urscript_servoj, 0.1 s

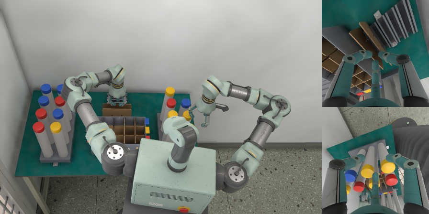R joints 100 34 -86 121 -117 116 87, 402 -120 1081, 0 0 -100, -79 61 0, 58, tips 0 -37 147, 32 18 147, -32 19 147. L joints 91 44 -112 84 -110 82 20, 547 308 897, -1 0 -100, 100 8 -1, 19, tips 0 17 146, 15 -9 147, -15 -9 147. Torso joints 412. Base. Camera -455 118 2264, 60 -3 -80, 11 -99 12
servoj([1.7429, 0.5922, -1.4980, 2.1046, -2.0343, 2.0174, 1.5140]) # right
rq_move(151) # right
set_thumb([0.000, -0.037, 0.147]) # right
set_index([0.032, 0.018, 0.147]) # right
set_middle([-0.032, 0.019, 0.147]) # right
servoj([1.5955, 0.7679, -1.9482, 1.4671, -1.9209, 1.4385, 0.3556]) # left
rq_move(221) # left
set_thumb([0.000, 0.017, 0.146]) # left
set_index([0.015, -0.009, 0.147]) # left
set_middle([-0.015, -0.009, 0.147]) # left
set_torso([0.412])
set_base([0.000, 0.000, 0.0000])

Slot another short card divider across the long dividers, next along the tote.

servoj([1.7404, 0.5923, -1.4966, 2.1064, -2.0362, 2.0178, 1.5149]) # right
set_index([0.032, 0.019, 0.147]) # right
set_middle([-0.031, 0.019, 0.147]) # right
servoj([1.5821, 0.7523, -1.9367, 1.4137, -1.9209, 1.4430, 0.4238]) # left
rq_move(222) # left
set_index([0.016, -0.009, 0.147]) # left
set_middle([-0.015, -0.008, 0.147]) # left
set_base([0.000, 0.000, 0.0001])
